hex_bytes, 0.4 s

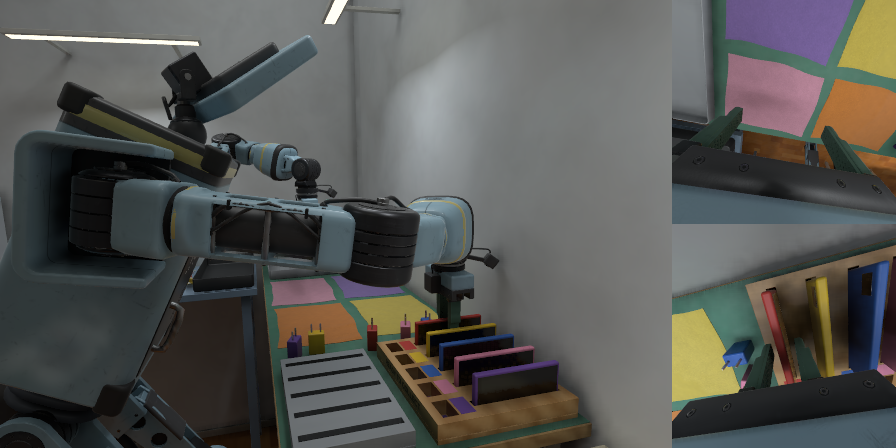R 218 315 722, 1 100 1, 22 0 -98, 30. L -91 193 1152, 0 100 0, 20 0 -98, 110. Base. Camera 1176, 0 13 99, 100 3 0

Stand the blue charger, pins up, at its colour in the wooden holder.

7FD7F266B800800800BAC800800800800800800000800800800
